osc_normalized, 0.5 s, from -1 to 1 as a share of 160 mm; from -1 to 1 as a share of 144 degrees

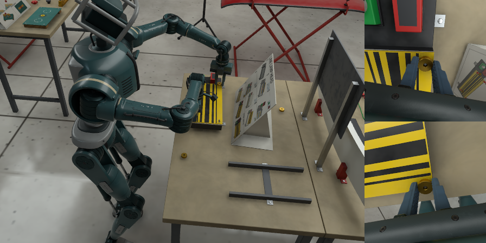R 400 83 71, 0 1 -100, 6 -100 -1, 25. L 518 383 73, 0 0 -100, 98 -19 0, 25. Base. Camera 418 -1129 1092, -5 75 -66, 100 9 3

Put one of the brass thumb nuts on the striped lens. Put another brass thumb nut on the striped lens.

[0.001, -0.002, -0.001, -0.002, 0.001, -0.414, 0.62, -0.008, 0.007, -0.002, 0.003, -0.005, -0.425, 0.61, 0.000, 0.000, 0.000]
